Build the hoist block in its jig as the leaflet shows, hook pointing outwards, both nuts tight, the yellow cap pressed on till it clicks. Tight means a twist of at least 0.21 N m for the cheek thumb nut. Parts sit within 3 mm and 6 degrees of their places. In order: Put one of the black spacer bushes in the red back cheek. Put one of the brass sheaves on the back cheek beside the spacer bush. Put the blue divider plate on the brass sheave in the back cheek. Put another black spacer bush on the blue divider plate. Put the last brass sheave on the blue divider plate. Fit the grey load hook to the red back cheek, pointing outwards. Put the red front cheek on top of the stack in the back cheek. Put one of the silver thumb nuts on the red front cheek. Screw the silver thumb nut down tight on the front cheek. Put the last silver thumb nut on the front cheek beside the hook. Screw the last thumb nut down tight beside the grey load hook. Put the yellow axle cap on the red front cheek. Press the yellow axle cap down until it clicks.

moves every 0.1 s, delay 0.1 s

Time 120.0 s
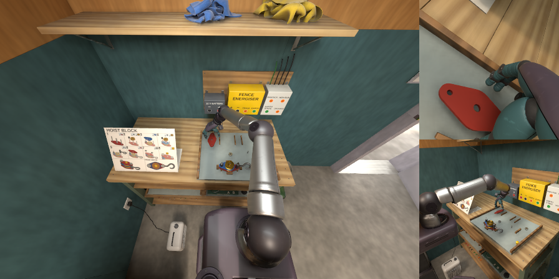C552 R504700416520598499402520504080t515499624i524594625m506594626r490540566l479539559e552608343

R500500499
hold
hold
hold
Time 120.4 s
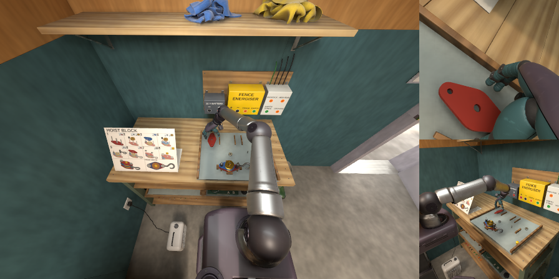C552 R504700416520598500402520502080t515499624i524594625m506594626r490540566l479539559e550610343

hold
R501501499
R501503499
R501506499
R500507499
R500507499
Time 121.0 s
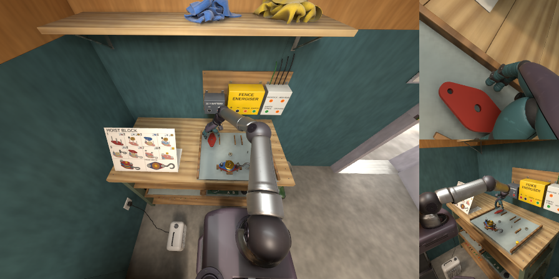C552 R504701416520598499402520502080t515499624i524594625m506594626r490540566l479539559e550611344

R500507498
R501507498
R501507498
R501506499
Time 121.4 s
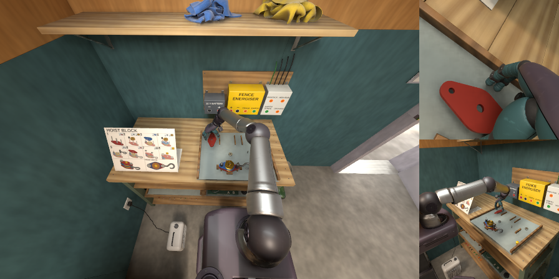C552 R504704416520598499402520502080t515499624i524594625m506594626r490540566l479539559e550613344

R502506499
R503505499
R504504499
R506502499
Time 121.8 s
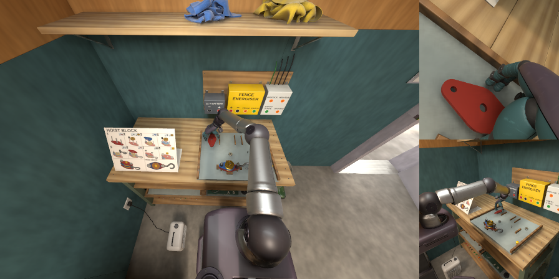C552 R504706416520598500402520502080t515499624i524594625m506594626r490540566l479539559e550614344

R507501498
R508499498
R507498498
R508498499500500501500
